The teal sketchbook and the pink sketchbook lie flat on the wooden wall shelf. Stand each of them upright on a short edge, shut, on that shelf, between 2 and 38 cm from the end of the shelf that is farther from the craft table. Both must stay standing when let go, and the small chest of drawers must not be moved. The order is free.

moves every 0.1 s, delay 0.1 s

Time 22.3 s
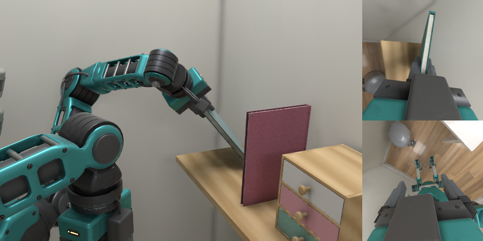C520 R471602354500600500459500409094e418561304 L515575473549563560578438501017e434565484

L506490503503520510500
L506491503503520510500
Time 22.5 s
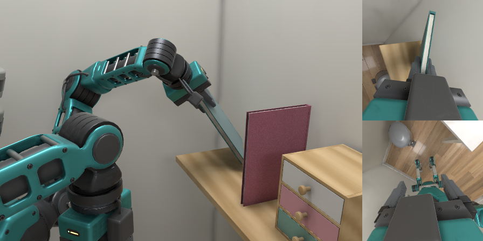C520 R471602354500600500459500409094e418561304 L516573474553567553582444489017e434567486

L506491503504519509500
L507492502505519509500
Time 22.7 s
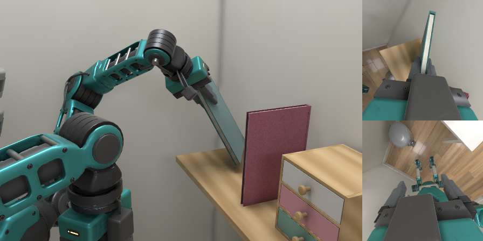C520 R471602354500600500459500409094e418561304 L517571475555570546584451475017e435568487

L507493501506519509500
L507494500506520509500
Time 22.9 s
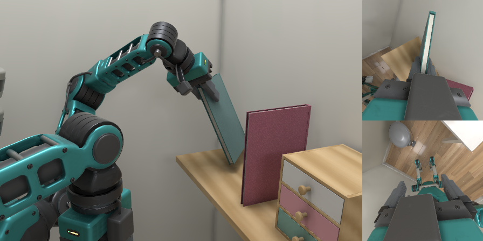C520 R471602354500600500459500409094e418561304 L519569476556573540582459461017e436569488

L507494500506520508500
L507494500507519507500
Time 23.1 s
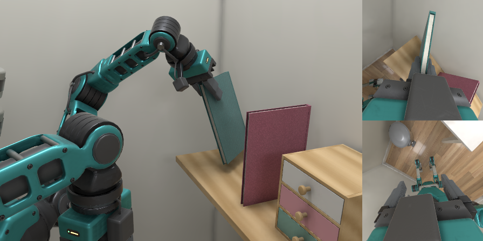C520 R471602354500600500459500409094e418561304 L520568476556576534578467447017e438569488

L507495499508519507500
L507497498509519507500
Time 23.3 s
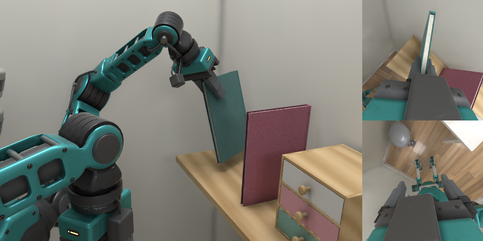C520 R471602354500600500459500409094e418561304 L522567476556578530571474434017e439569487

L507500499509519506500
L507502499509519505500
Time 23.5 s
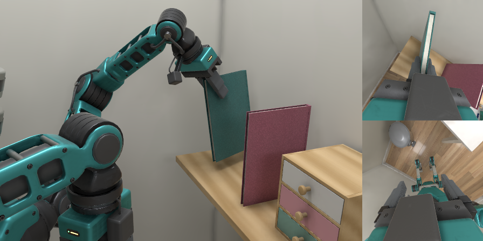C520 R471602354500600500459500409094e418561304 L524567475555579526562483423017e441568486

L505503498508517504500
L504504498507515503500
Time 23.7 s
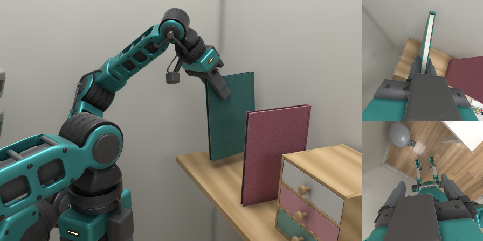C520 R471602354500600500459500409094e418561304 L525567475555580523550490414017e442569487

L503503498505511502500
L502502499504507501500
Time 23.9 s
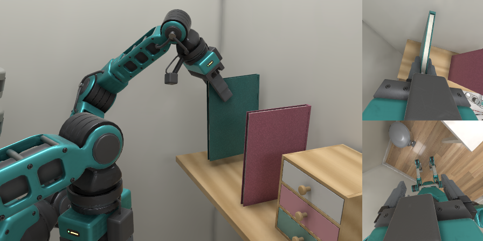C520 R471602354500600500459500409094e418561304 L526568475556580521540496408017e443570487

L501500499502504500500
hold
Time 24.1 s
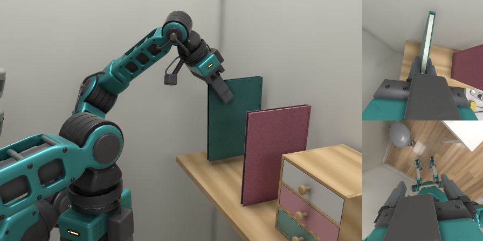C520 R471602354500600500459500409094e418561304 L527569475556580520534500406017e444571488

hold
L499499500
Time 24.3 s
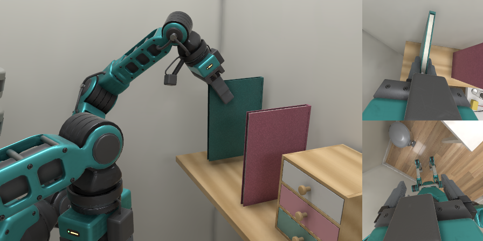C520 R471602354500600500459500409094e418561304 L527569474556580520533500406017e444571488

L499501500500500500500
L499504500
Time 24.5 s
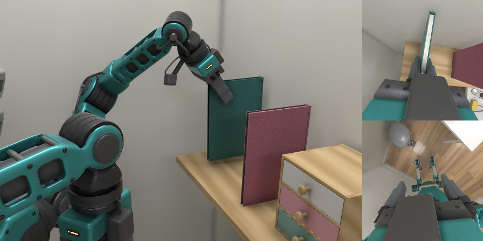C520 R471602354500600500459500409094e418561304 L527569474556580519533500406017e444571488

L500505499499500501500
L500505499
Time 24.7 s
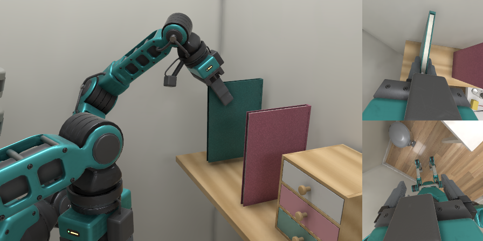C520 R471602354500600500459500409094e418561304 L527570474556581519533500406017e444571488

L499505500
L499504500
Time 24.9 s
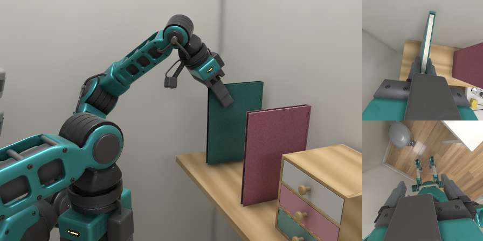C520 R471602354500600500459500409094e418561304 L527572474555581519533499406017e444572489

L500504500
L500503500
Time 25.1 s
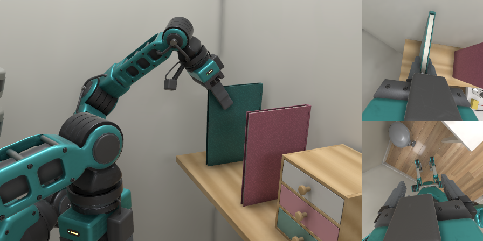C520 R471602354500600500459500409094e418561304 L527573474555581519533499406017e444573489

L500499500
hold
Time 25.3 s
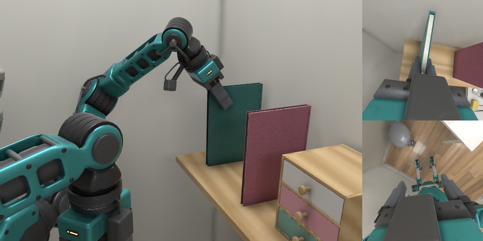C520 R471602354500600500459500409094e418561304 L527573474556581519533499406017e444573490

hold
hold
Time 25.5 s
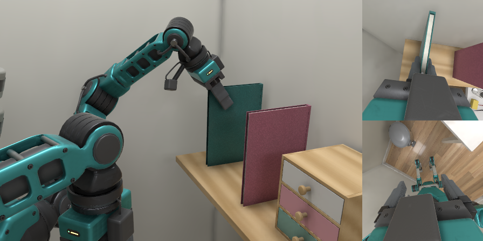C520 R471602354500600500459500409094e418561304 L527573474555581519533499406017e444573489

hold
hold
L500500500
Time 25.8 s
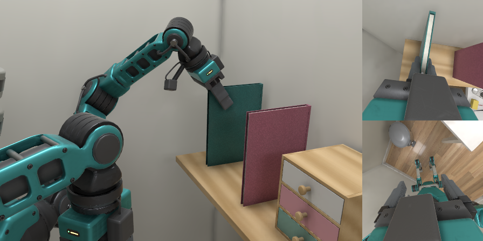C520 R471602354500600500459500409094e418561304 L527573474555581519533499406017e444573489

L500502500500500500510
L500502500500500500506
hold
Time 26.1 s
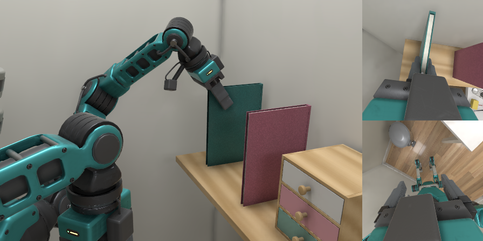C520 R471602354500600500459500409094e418561304 L527573474555581519533499406019e444573489

hold
L500500500500500500521
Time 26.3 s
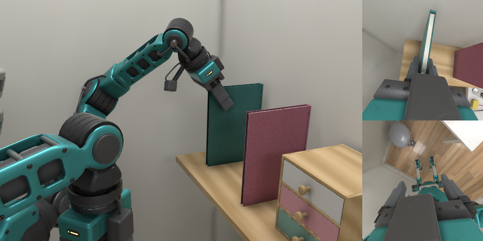C520 R471602354500600500459500409094e418561304 L527573474555581519533499406023e444573490

hold
hold
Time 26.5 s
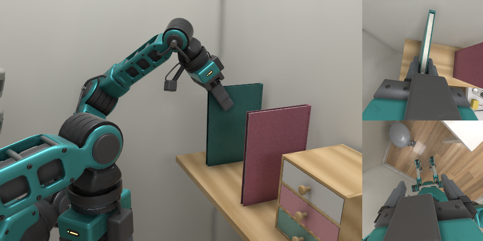C520 R471602354500600500459500409094e418561304 L527573474555581519533499406026e444573490

hold
hold
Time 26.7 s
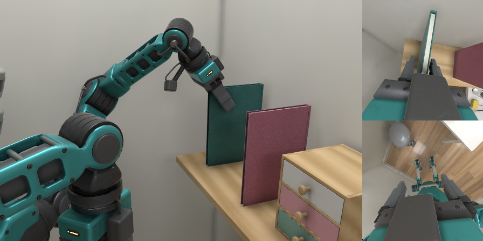C520 R471602354500600500459500409094e418561304 L527573474555581519533499406044e444573490

hold
hold
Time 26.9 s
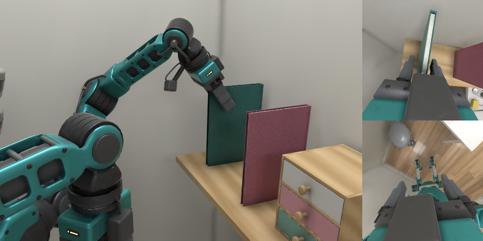C520 R471602354500600500459500409094e418561304 L527573474555581519533499406044e444573490

hold
hold
hold
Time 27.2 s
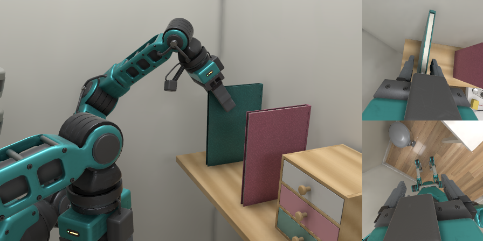C520 R471602354500600500459500409094e418561304 L527573474555581519533499406044e444573490

L497495499500500500506
L492489497500500500512
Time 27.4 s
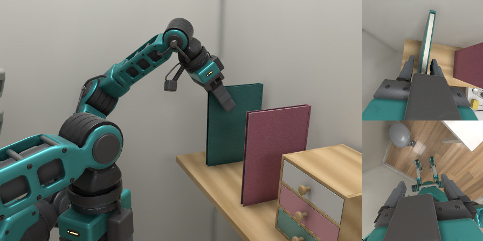C520 R471602354500600500459500409094e418561304 L527573474555581519533499406044e444573490

L486481495
L482474494500500499516
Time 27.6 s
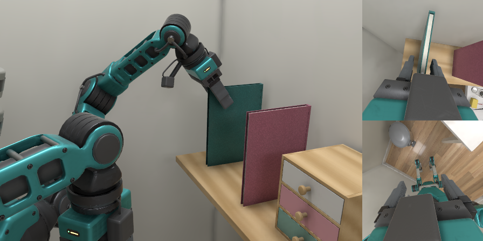C520 R471602354500600500459500409094e418561304 L524570473555581519533499406049e443572489

L481472494
L481472494
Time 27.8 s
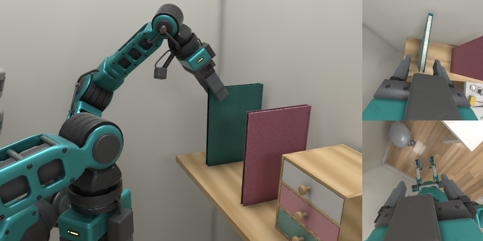C520 R471602354500600500459500409094e418561304 L520564472556581518533499406060e441569487

L481472493
L481472493
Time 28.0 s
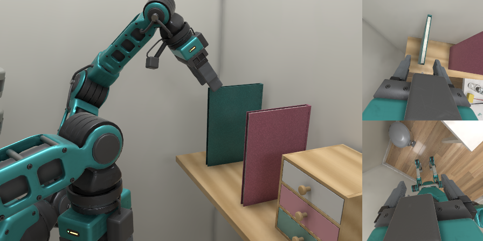C520 R471602354500600500459500409094e418561304 L516558471556581518533499406060e439566484

L485478495
L490485497
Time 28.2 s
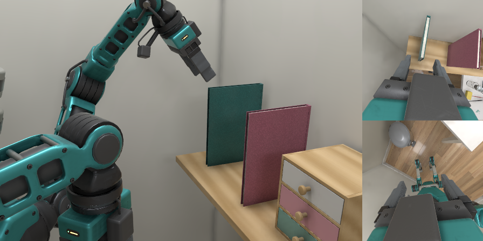C520 R471602354500600500459500409094e418561304 L512551469556581519533499406060e438563481

L495492498
hold
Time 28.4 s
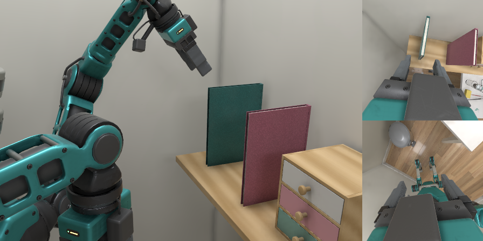C520 R471602354500600500459500409094e418561304 L510549469556581518533499406060e437561479

hold
hold
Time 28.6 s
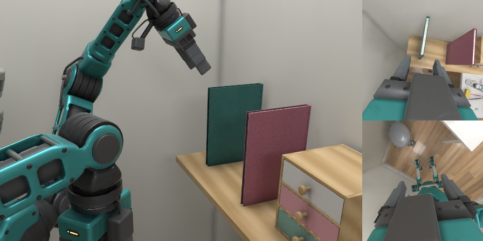C520 R471602354500600500459500409094e418561304 L510548468556581518533499406060e437561478

hold
hold
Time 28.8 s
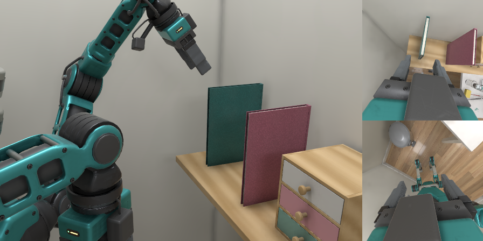C520 R471602354500600500459500409094e418561304 L510549468556581519533499406060e437561478

hold
hold
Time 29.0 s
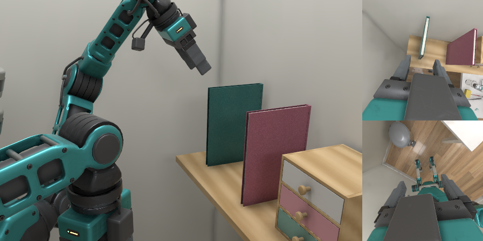C520 R471602354500600500459500409094e418561304 L510549468556581519533499406060e437561478

hold
hold
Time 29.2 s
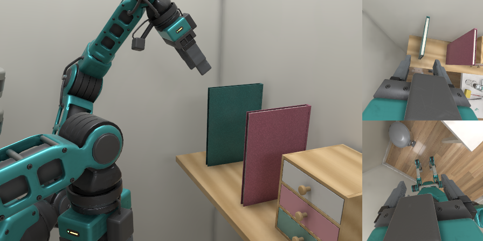C520 R471602354500600500459500409094e418561304 L510549468556581519533499406060e437561478

done
